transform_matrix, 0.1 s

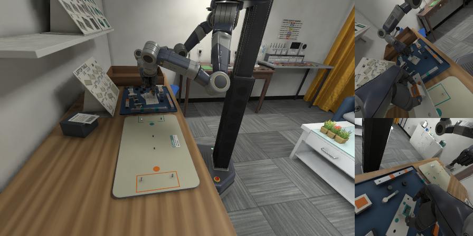R 500 -40 879, 0 0 -100, -61 79 0, 28, tips 15 17 124, 15 76 126, 6 43 74, -10 40 66, -22 39 59. L 400 273 983, 0 -1 -100, -31 95 0, 17, tips 16 -23 124, 16 -64 125, 6 -46 62, -10 -43 56, -22 -42 51. Base. Camera 221 1063 1298, 5 -86 -51, -99 -8 5
right matrix: -0.792 -0.611 -0.003 0.500 -0.611 0.792 -0.004 -0.040 0.005 -0.001 -1.000 0.879; gripper: 0.028; thumb: 0.015 0.017 0.124; index: 0.015 0.076 0.126; middle: 0.006 0.043 0.074; ring: -0.010 0.040 0.066; little: -0.022 0.039 0.059
left matrix: -0.952 -0.306 -0.004 0.400 -0.306 0.952 -0.006 0.273 0.005 -0.004 -1.000 0.983; gripper: 0.017; thumb: 0.016 -0.023 0.124; index: 0.016 -0.064 0.125; middle: 0.006 -0.046 0.062; ring: -0.010 -0.043 0.056; little: -0.022 -0.042 0.051
base: 0.000 0.000 0.000

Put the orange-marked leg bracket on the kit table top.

right matrix: -0.793 -0.610 -0.003 0.500 -0.610 0.793 -0.004 -0.040 0.005 -0.001 -1.000 0.876; middle: 0.006 0.044 0.074; ring: -0.010 0.041 0.065; little: -0.021 0.039 0.059
left matrix: -0.952 -0.306 -0.003 0.400 -0.306 0.952 -0.006 0.273 0.005 -0.004 -1.000 0.984; gripper: 0.002; thumb: 0.018 -0.040 0.120; index: 0.018 -0.047 0.120; middle: 0.006 -0.045 0.063; ring: -0.010 -0.042 0.056; little: -0.021 -0.042 0.051
